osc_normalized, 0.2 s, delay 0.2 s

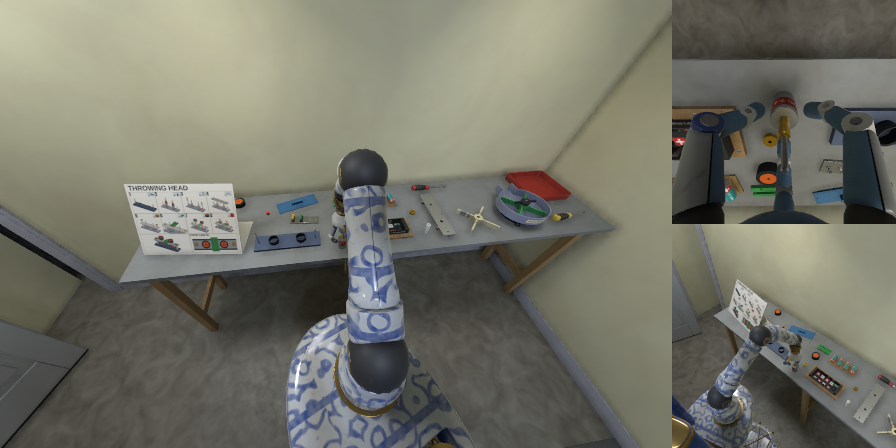R 523 -199 69, 0 1 -100, 79 62 0, 51, tips 0 -33 146, 29 17 146, -29 17 146. Base. Camera 10 113 803, 59 -32 -74, -48 -88 0

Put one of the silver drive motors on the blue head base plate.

[-0.003, 0.001, -0.028, 0.000, 0.000, 0.000, 0.34, 0.000, -0.013, 0.010, 0.013, 0.005, 0.011, -0.013, 0.005, 0.011, 0.000, 0.000, 0.000]
